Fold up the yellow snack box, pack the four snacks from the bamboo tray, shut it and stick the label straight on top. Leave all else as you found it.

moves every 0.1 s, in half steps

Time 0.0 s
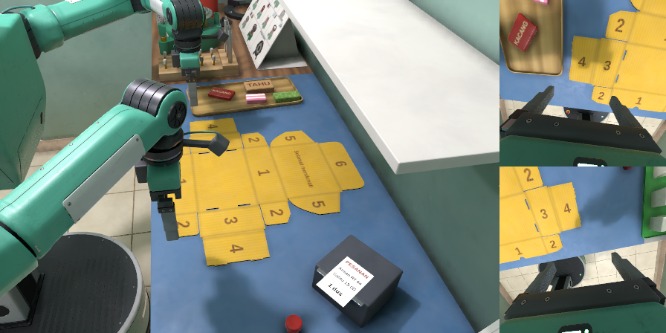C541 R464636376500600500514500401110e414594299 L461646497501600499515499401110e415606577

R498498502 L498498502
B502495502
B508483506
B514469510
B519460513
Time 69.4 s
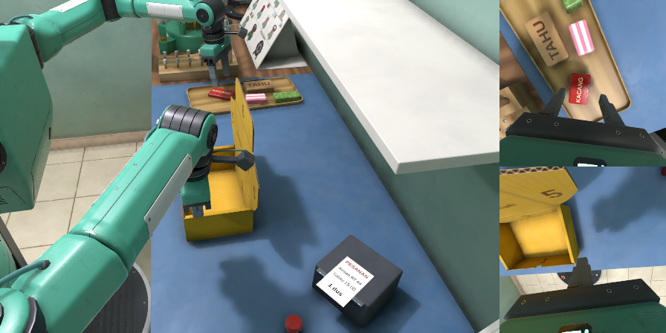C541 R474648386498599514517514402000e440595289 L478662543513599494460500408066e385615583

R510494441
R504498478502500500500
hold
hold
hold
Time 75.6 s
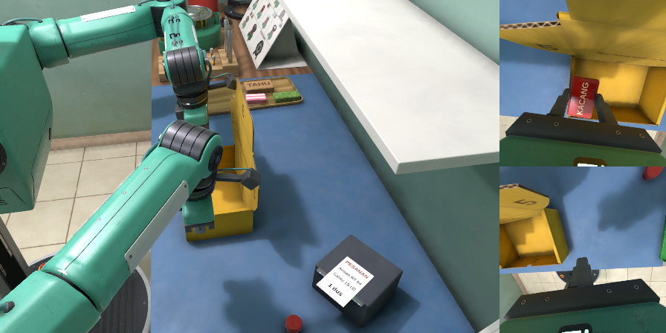C541 R476647375497599517517517403000e434598284 L474653442514599503512501401050e445607530

L526498392498494500500
L526498392500494500500
L523514403500494498500e525500401
L519544423498494498500
L511572453
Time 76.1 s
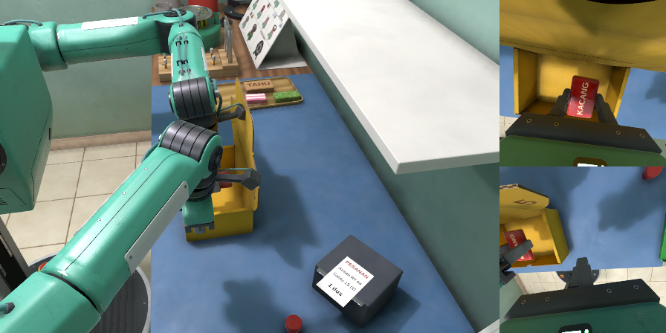C541 R476647375497598517517517403000e434598284 L481657415513599503518501402050e453608504

L503592482
L500586498
L500566504
L498538504500500498512
L498516502
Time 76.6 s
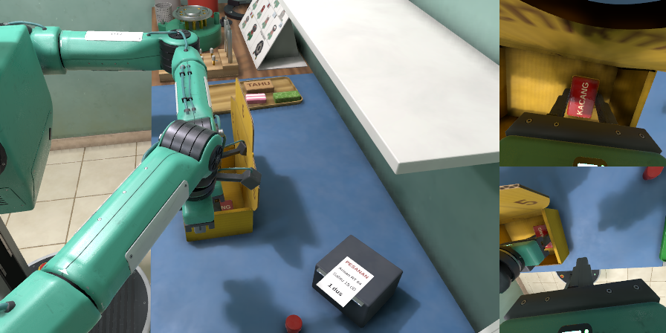C541 R476647375497599517517517403000e434598284 L481675413514599503518500402057e453619502

hold
L498498502
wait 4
L498498504
hold
L498498504
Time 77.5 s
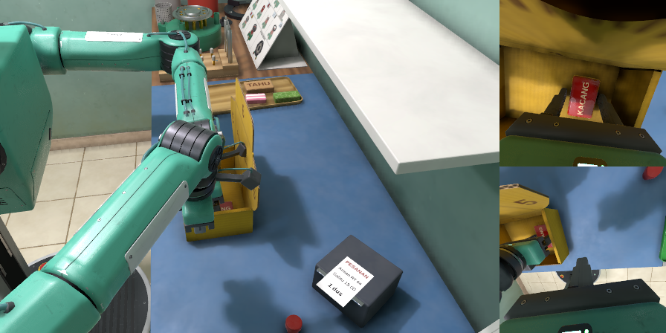C541 R476647375497598517517517403000e434598284 L481676413514599503518500402062e453620502

Le500496500
hold
L498490502
L492456499
L486416501
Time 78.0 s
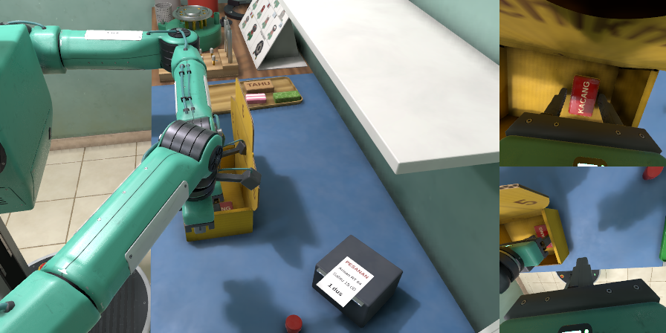C541 R476647375497599517517517403000e434598284 L481673413514599503519500402062e453617503

Re502500502 L481396507e500444506
L480400523500498500500e497446518
L478432555500490500500e491466545
L476464587500482500500e483484577
L475488606500478500500e476498593
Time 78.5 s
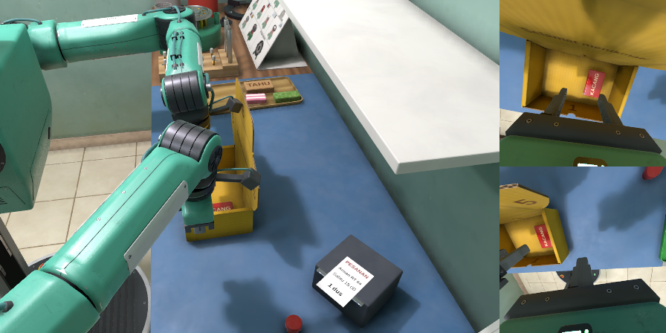C541 R476647375497598517517517403000e434597284 L476653423514599504525500403062e451607513

L476494609500480500500e469504598
L476496609500480502500e463502598
L476496609500480502500
L474496608502480500500
L474496608502480500500
